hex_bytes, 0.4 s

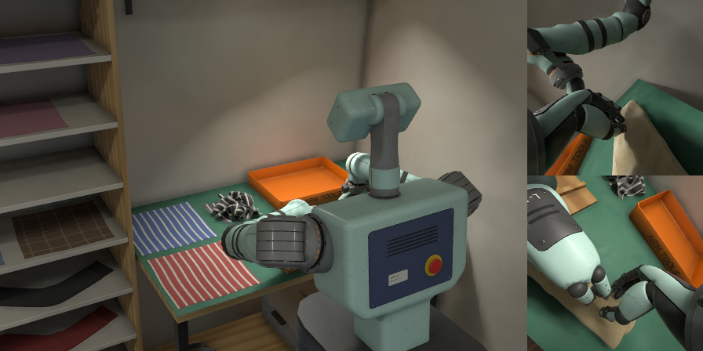R 294 961 1630, 24 90 -36, -50 43 75, 27, tips 13 19 105, 18 60 106, 3 58 106. L 269 964 1595, 44 85 29, -70 53 -47, 1, tips 13 -33 104, 18 -46 105, 3 -47 105. Base. Camera 1013, 1 44 90, 100 -2 0

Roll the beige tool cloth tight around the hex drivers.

8018087FA800800800A187FF80D7FF8017EF7F7800800800800800800800800800EEF7FB80E7F5800800800800800800800800800
